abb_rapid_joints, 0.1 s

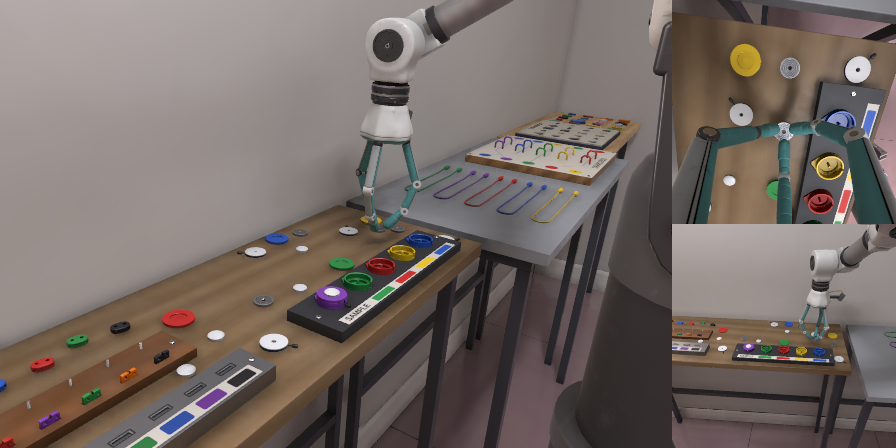R joints 67 69 -100 80 -94 57 35, 455 -459 39, 0 0 -100, -93 38 0, 14, tips 0 -13 198, 12 7 198, -12 7 198. Torso joints 509. Base. Camera 21 338 374, 51 -78 -35, -82 -56 6
MoveAbsJ [67.0,69.5,-100.4,80.3,-93.8,56.9,35.2], vmax, fine, tool0;
g_MoveTo 14.2;
Set_thumb [0.0,-12.9,198.1];
Set_index [11.9,7.3,198.2];
Set_middle [-11.6,7.1,198.3];
Set_torso [508.6];
Set_base [0.0,0.0,0.0];

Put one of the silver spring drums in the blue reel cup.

MoveAbsJ [67.9,75.1,-100.1,87.0,-95.2,58.2,36.4], vmax, fine, tool0;
g_MoveTo 0.0;
Set_thumb [0.0,-1.5,194.6];
Set_index [-3.1,-1.7,192.2];
Set_middle [3.3,-1.9,192.3];
Set_base [0.1,-0.1,0.0];
